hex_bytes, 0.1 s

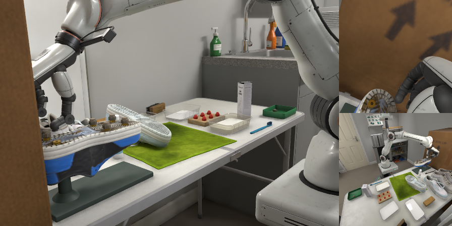R -274 209 680, -1 100 -3, -78 -2 -63, 9, tips 25 45 155, 25 88 157, 9 61 99, -14 59 87, -31 58 79. Base. Camera 1072, -1 24 97, 100 3 0

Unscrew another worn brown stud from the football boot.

7FD7FA8037F97F193BF0B8008008008018057F48008008008008008008077F1814800800800
